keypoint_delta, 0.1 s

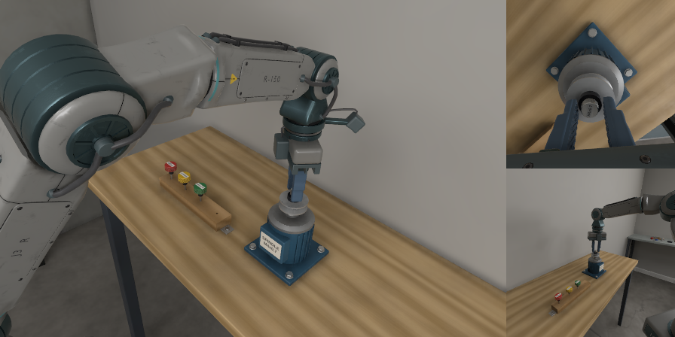R 100 409 551, 2 100 2, 10 2 -100, 26. Base. Camera 1437, 3 55 83, 100 -5 0

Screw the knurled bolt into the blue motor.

R500500500494501471507500529
